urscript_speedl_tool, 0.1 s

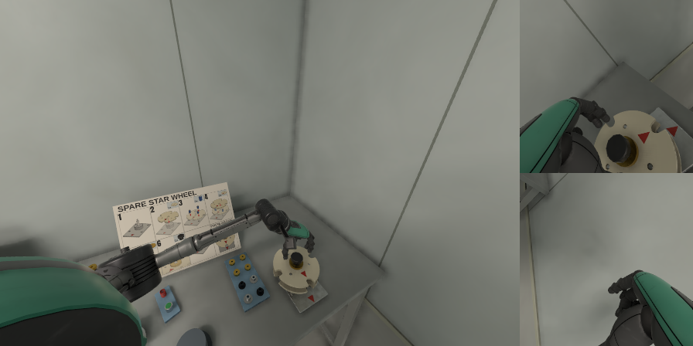R 597 356 -176, 37 93 0, 32 -13 94, 64, tips 15 -7 124, 15 101 125, 6 44 74, -10 41 66, -21 39 60. L 125 500 417, 2 100 2, -93 2 -36, 73, tips 15 -3 124, 24 -91 125, 6 -91 125, -10 -41 65, -22 -39 59. Base. Head 28 25. Camera 1489, 0 43 90, 100 1 0

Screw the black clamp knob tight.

speedl(in_tool([0.000, 0.000, 0.000, 0.00, 0.00, 0.00]), a=5) # right
rq_move(84) # right
set_thumb([0.000, 0.000, 0.000]) # right
set_index([0.000, 0.000, 0.000]) # right
set_middle([0.000, 0.000, 0.000]) # right
set_ring([0.000, 0.000, 0.000]) # right
set_little([0.000, 0.000, 0.000]) # right
speedl(in_tool([0.040, 0.084, -0.150, 0.47, -0.20, -0.48]), a=5) # left
rq_move(56) # left
set_thumb([0.000, 0.000, 0.000]) # left
set_index([0.000, 0.000, 0.000]) # left
set_middle([0.000, 0.000, 0.000]) # left
set_ring([0.000, 0.000, 0.000]) # left
set_little([0.000, 0.000, 0.000]) # left
set_base([0.000, 0.000, 0.00])
set_head([0.00, 0.00])
